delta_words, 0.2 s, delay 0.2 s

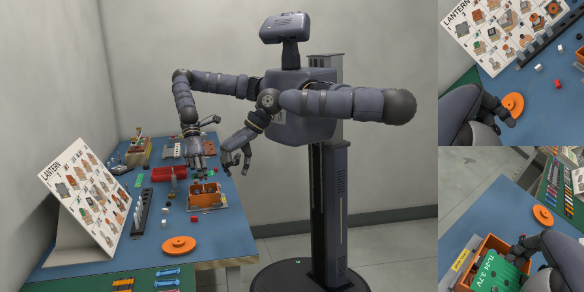R -99 453 1321, 7 100 0, 8 -1 -100, 53, tips 15 12 125, 24 81 126, 7 81 125, -10 41 61, -21 40 56. L 18 364 1052, -1 100 0, 100 1 0, 15, tips 15 -26 125, 15 -68 125, 6 -43 74, -10 -40 66, -21 -39 60. Base. Camera 555, -2 26 97, 100 9 0

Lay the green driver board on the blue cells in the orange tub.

R right 1 down 15 near 35 tipnear 1 tipleft 3 close 14t500503500i500498500m500499500r500500501l500499500 L right 0 tipaway 0 close 1t500500500i500501500m500500500r500500499l500500500 B500500500
